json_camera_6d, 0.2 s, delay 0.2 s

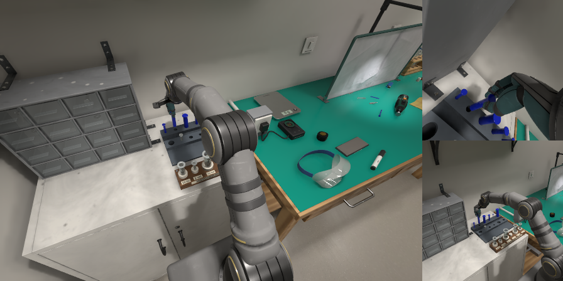R -156 -110 796, 0 69 73, -40 -67 63, 8, tips 13 30 104, 20 49 105, 5 51 105. Base. Head -24 46. Camera 602, 0 -69 -72
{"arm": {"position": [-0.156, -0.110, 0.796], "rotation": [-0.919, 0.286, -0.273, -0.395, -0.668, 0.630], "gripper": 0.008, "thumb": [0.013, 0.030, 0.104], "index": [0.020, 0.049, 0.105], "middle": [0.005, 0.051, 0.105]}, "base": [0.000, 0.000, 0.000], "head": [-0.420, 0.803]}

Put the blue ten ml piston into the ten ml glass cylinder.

{"arm": {"position": [-0.138, -0.089, 0.706], "rotation": [-0.918, 0.289, -0.270, -0.395, -0.675, 0.623], "gripper": 0.000, "thumb": [0.014, 0.037, 0.102], "index": [0.019, 0.044, 0.104], "middle": [0.005, 0.047, 0.103]}, "base": [0.000, 0.000, 0.000], "head": [-0.420, 0.802]}
